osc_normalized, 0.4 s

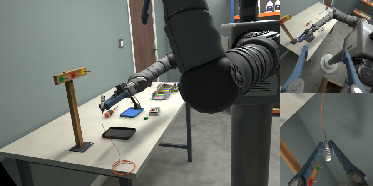R 587 95 219, 38 91 -17, -86 42 30, 17. L 294 247 548, 10 -75 -66, -98 -20 8, 124. Camera 236 966 513, 22 -94 -26, -98 -20 -9

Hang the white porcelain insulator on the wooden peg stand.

[0.309, -0.066, 0.385, 0.084, -0.338, 0.152, 0.99, 0.000, 0.000, 0.000, 0.000, 0.000, 0.000, -1.00]
